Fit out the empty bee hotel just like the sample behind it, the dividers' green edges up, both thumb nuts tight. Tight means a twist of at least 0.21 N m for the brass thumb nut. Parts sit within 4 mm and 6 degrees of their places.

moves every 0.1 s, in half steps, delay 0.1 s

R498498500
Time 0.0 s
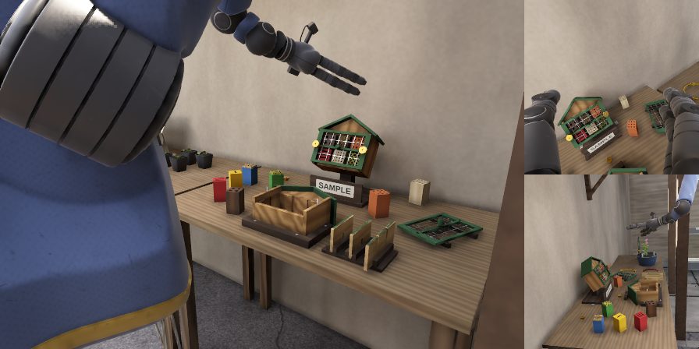C516 R554500504582530548537536414152t500408677i515590678m485590678e516391402

R496502499
R496514499e504520501
R498530500e504536499
R498544500e506548503
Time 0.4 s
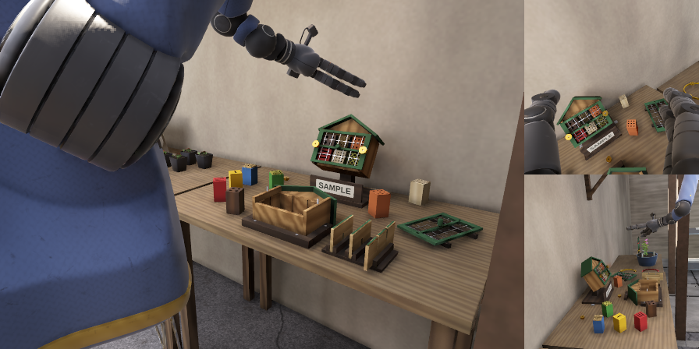C516 R554503504582530548537536414152t500408677i515590678m485590678e516393403

R498548500e504548509
R496544499e503546507
R496540499e504544503
R496534499e504542499
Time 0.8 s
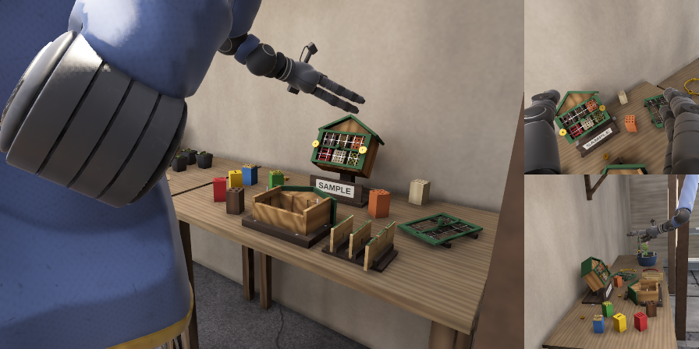C516 R554513504582530548537536414152t500408677i515590678m485590678e516402404

R498538500e506544501
R498536500e504542499
R498536500e504542499
R498528500e505540495
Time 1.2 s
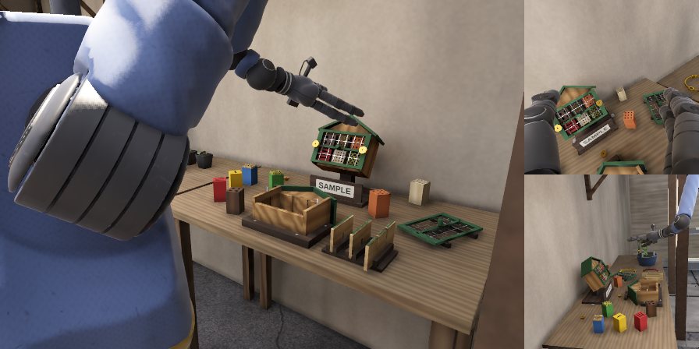C516 R554522504582530548537536414152t500408677i515590678m485590678e516411404

R498516500e503528493
hold
hold
hold
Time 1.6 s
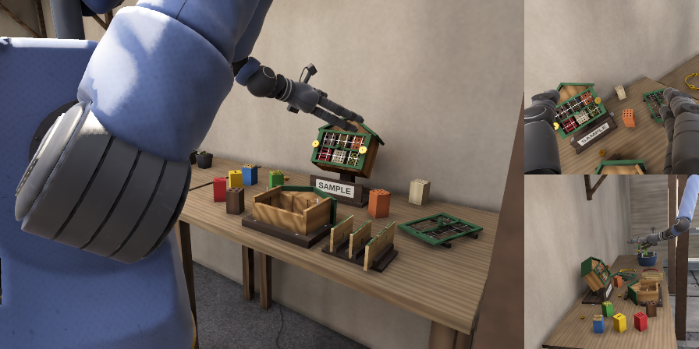C516 R554525504582530548536536414152t500408677i515590678m485590678e516416402

hold
R495500503t500501500i500499500m500499500
R488506520500498508500t500509500i500491500m500491500e501498496
R481514539501494518500t500512500i500488500m500488500e518502491
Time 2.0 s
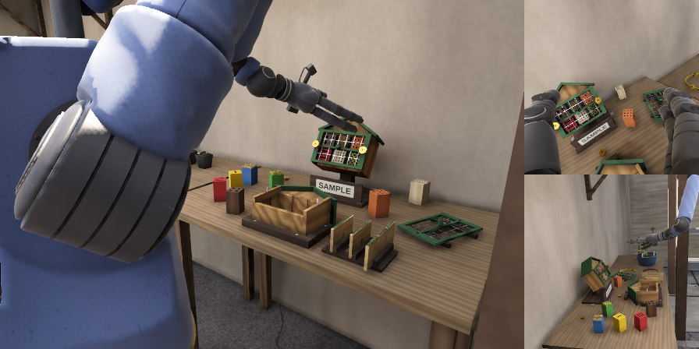C516 R554525505582531548536536414152t500409677i515589678m485589678e516416402

R471522558501490527500t500511499i500489499m500489499e549516489
R466530571502488533500t500508499i500490499m500490499e571532491
R465532577504488535500t500506500i500489500m500489500e576540494
R465532579504488535500t500506500i500488500m500488500e578546496
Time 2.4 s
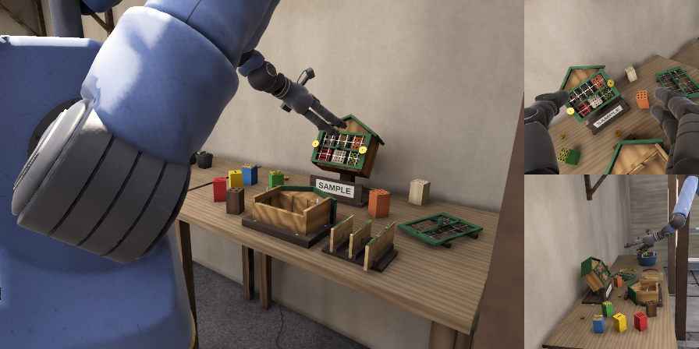C516 R548532519571546553533545417127t500423676i515573678m485573678e522419401

R463532579503486537500t500506500i500488500m500488500e578552498
R463532579503486537500t500507500i500488500m500488500e575556500
R463530579506486536500t500508500i500488500m500488500
R463532577506488536500t500509500i500488500m500488500
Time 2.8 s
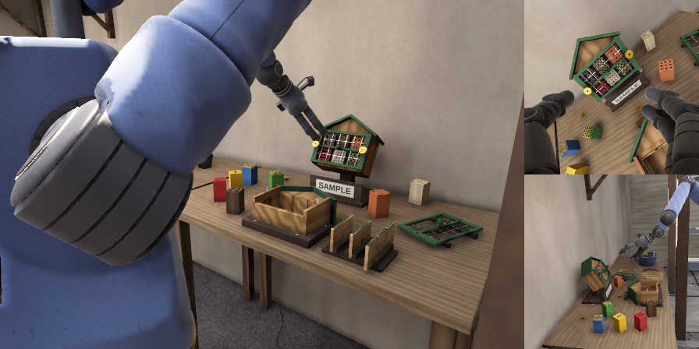C516 R540539536552561559527554420105t500431677i515559678m485559678e536429402

R465534579505488538500t500509500i500488500m500488500
R467534579506486536500t500509500i500488500m500488500e564576516
R465534577506486536500t500509500i500488500m500488500e558578519
R463532577506488536500t500510500i500488500m500488500e553582522
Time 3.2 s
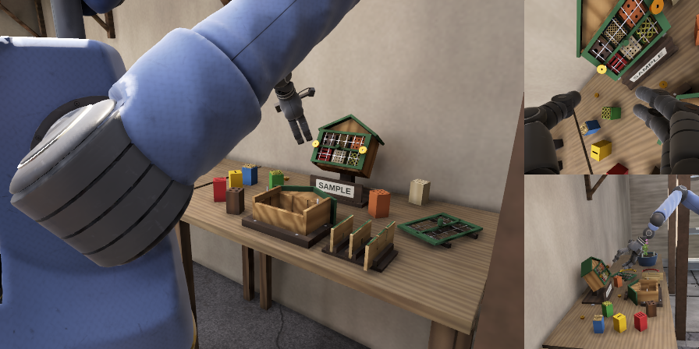C516 R532547553530570565518563424079t500442677i515544678m485544678e549443406

R466532575506488536500t500510500i500488500m500488500e550588526
R468532571506488534500t500512500i500488500m500488500e544588526
R475526556505490527500t500512500i500488500m500488500
R481516537503492517500t500512500i500489500m500489500
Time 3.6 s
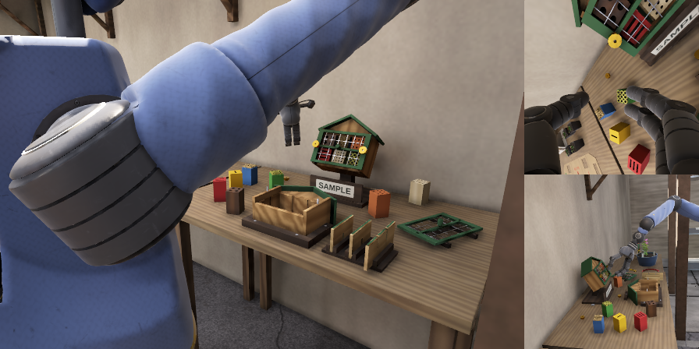C516 R525555569507573568507568427051t500456677i515530678m485530678e557460412

R488506518502496509500t500512500i500495500m500495500
Rt500512500i500496500m500496500
Rt500513500
Rt500503499i500496499m500496499
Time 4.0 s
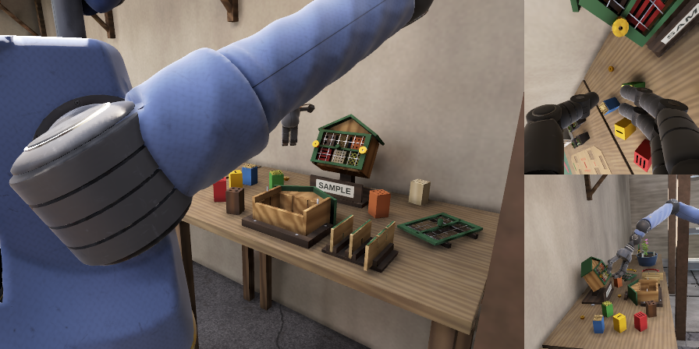C516 R523556573501572569505569428026t500473677i515521678m485521678e560466414

Rt500511496i500489497m500489497
Rt500503499i500498499m500498499
Rt500512497i500494498m500494498
R496496499t500498502i500505502m500505502
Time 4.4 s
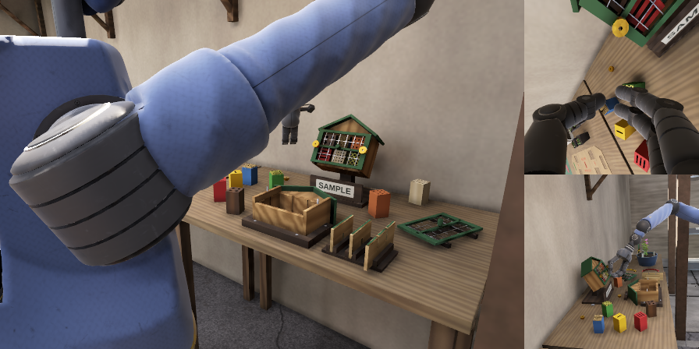C516 R523556573501572569505569428013t500480675i515515676m485515676e560466414

Rt500498502
hold
hold
R500498498
R501498496i500501500m500501500 B500501501
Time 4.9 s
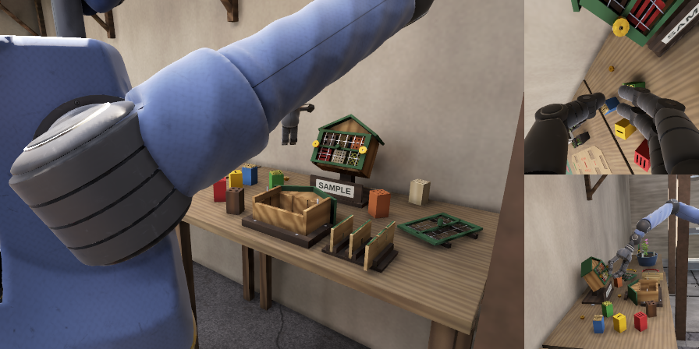C516 R523556573501572569505569428018t500479676i515519678m485519678e560466414

R503498493 B500501502
R508498491500502500500 B500502503
R512498490 B500502504
R512498488500502500500 B500503505
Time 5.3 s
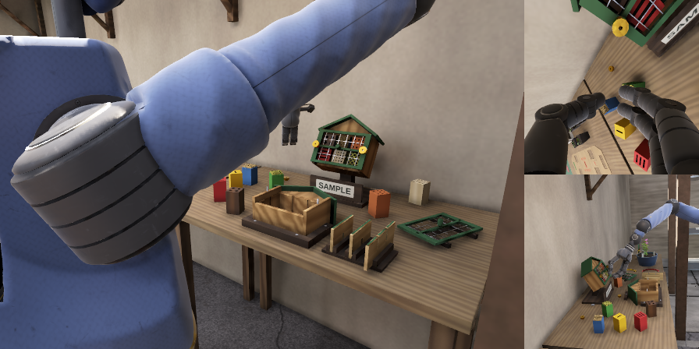C516 R523556573501572569505569428019t500479677i515520678m485520678e560466414

R517498483500502500500 B500504506
R520498481500502500500 B500505506
R522498480500504500500 B501505507
R524498478500504500500 B501505509
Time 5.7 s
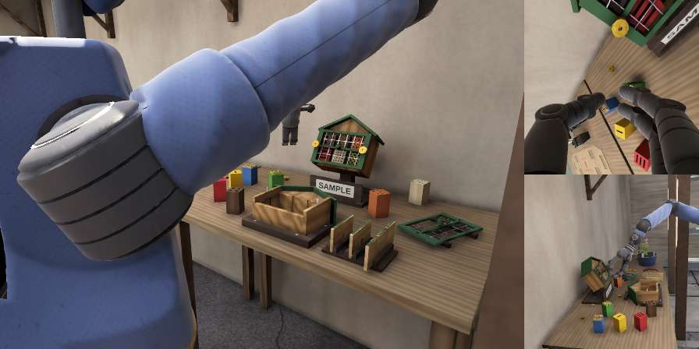C516 R523556573500572569505569428019t500479677i515520678m485520678e562466415

R529498475500504500500 B500506510
R532498471500504500500 B500507510
R534496470500504500500e520496471 B500508511
R536498468498504500500 B500508512
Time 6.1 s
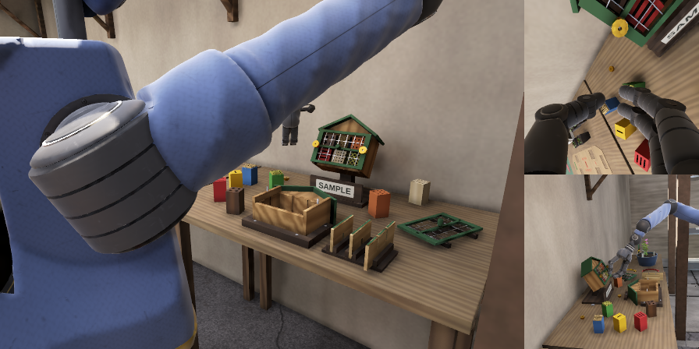C516 R524556573501572569504569428019t500479677i515520678m485520678e564466415

R539498467498506500500 B500508513
R543498463500506500500 B501509514
R546500460500506500500 B501510515
R548500460500506500500 B500510516
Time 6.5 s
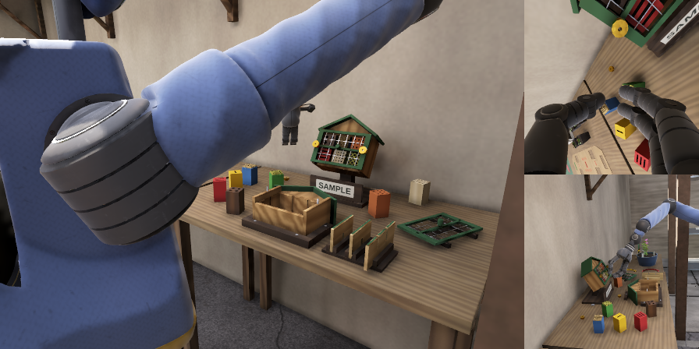C516 R524556572501572569504569428019t500479677i515520678m485520678e566464417

R548500458500506500500 B500510517
R551498455498508500500e527496454 B501511517
R554498453498508500500e525494454 B501512517
R555498453500508500500e530498451 B500512518
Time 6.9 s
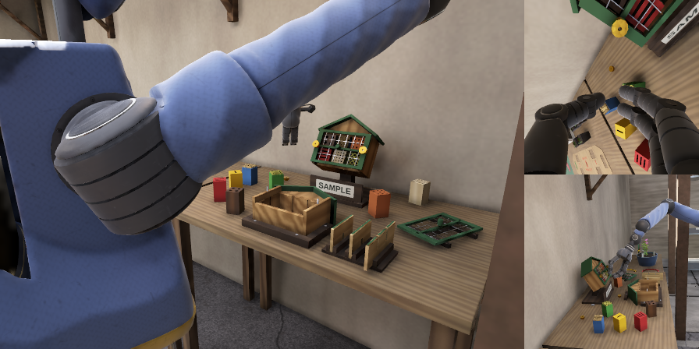C516 R524556572500572569504569428019t500479677i515520678m485520678e568464418

R556498451500508500500 B500512519
R561498448498508498500 B501513520
R563500447498508498500 B501514520
R562498449500508500500 B500514521
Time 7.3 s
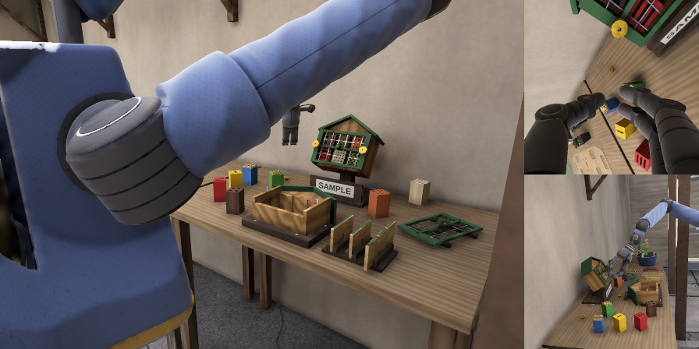C516 R524556572501572569504569428019t500479677i515520678m485520678e571463420

R564498443500508500500e534502435 B500514522
R566496441498508500500e532498435 B500514522
R568496441498510500500e532502435 B501514522
R570500440500510500500e535506431 B501515523
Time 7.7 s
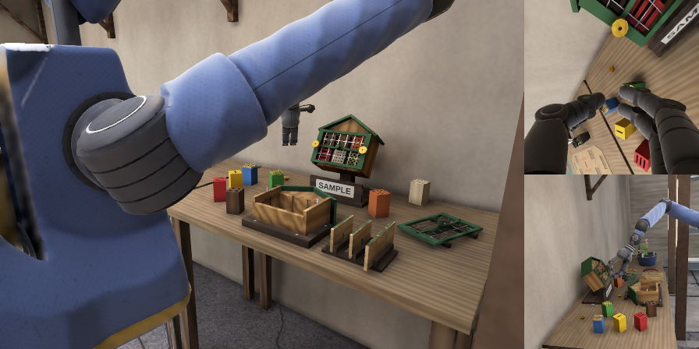C516 R524556573501572569505569428019t500479677i515520678m485520678e573462421

R572502440500510500500e536508429 B500515523
R571498438498510500500e536508427 B500516524
R571496436498510500500e534508425 B501516524
R573498438498510500500e532506425 B501516524
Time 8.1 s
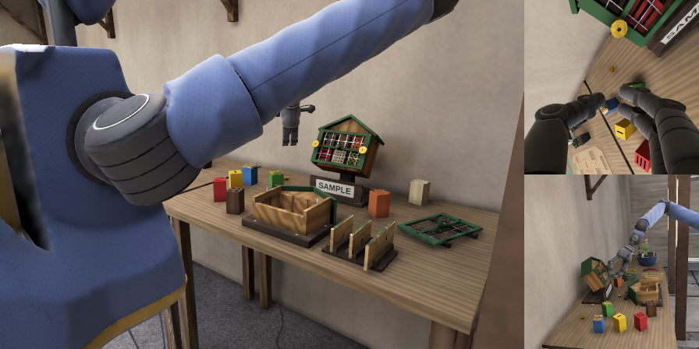C516 R523556573501572569504569428019t500479677i515520678m485520678e575463422

R575498437500510500500e533510421 B500516524
R575498435500510500500e533512419 B500516525
R576498431498510500500e534514417 B501516525
R575498435498510498500e531514418 B501516525
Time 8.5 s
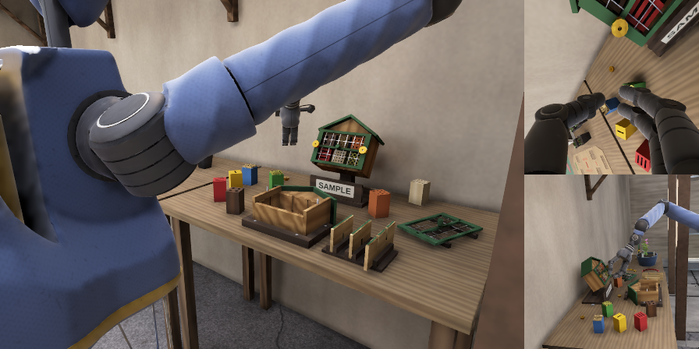C516 R524556573501572570504570428019t500479677i515520678m485520678e575464422

R577498435500510498500e530516414 B501516525
R575496435500510500500e531518412 B500516525
R576496433498510500500e530520414 B500517525
R578498431498510500500e529522412 B501517526
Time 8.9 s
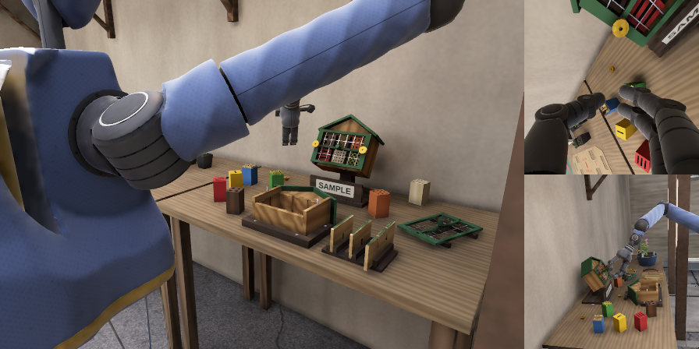C516 R524556573500572570504569428019t500479677i515520678m485520678e576468422

R575498435500510500500e524522413 B501516525
R578498433500510500500e525524409 B500516525
R576498433498510500500e525528411 B500516525
R576496433498510500500e523530411 B501517525
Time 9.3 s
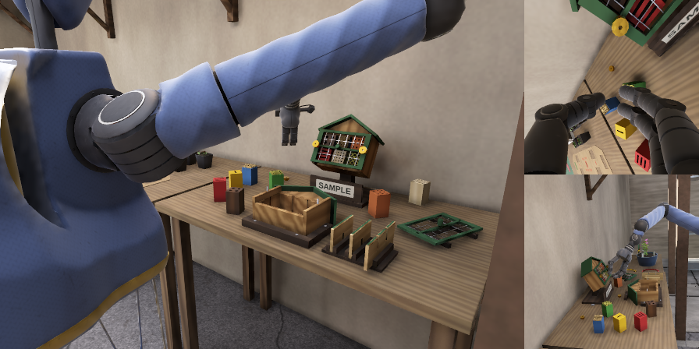C516 R524556573500572569504569428019t500479677i515520678m485520678e575471421

R575498435500510498500e521532410 B501517525
R573498436500510498500e518532414 B500516525
R573496434498510500500e518536412 B500516525
R573496434498510500500e518540414 B501515524
